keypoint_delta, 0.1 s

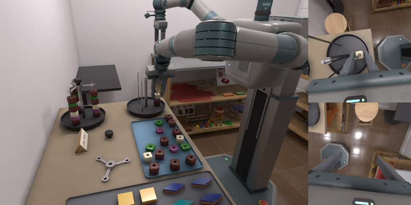R 36 260 1332, 0 100 0, -25 0 97, 128. L 19 416 937, -9 95 31, 96 0 27, 36. Base. Camera 496, 0 44 90, 100 -1 0

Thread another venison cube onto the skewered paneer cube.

R500500500 L500497499506501502496501499 B500500500
